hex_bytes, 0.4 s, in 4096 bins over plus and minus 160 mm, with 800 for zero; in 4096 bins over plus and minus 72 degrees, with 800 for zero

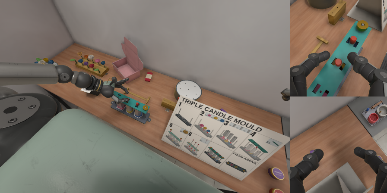R 594 399 228, 52 81 26, 52 -6 -85, 52, tips 0 -36 145, 23 103 129, 0 34 146, -23 103 129. L -110 557 379, 77 64 6, 4 5 -100, 29, tips 0 25 145, 23 -101 131, 0 -22 146, -23 -103 129. Base. Head 29 56. Camera 1532, 0 83 56, 100 0 0

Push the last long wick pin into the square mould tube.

8017FD802800800800946800800800800800800800800800800800800A2C7E7AA7797809852C45800800800800800800800800800800800800800800800800800
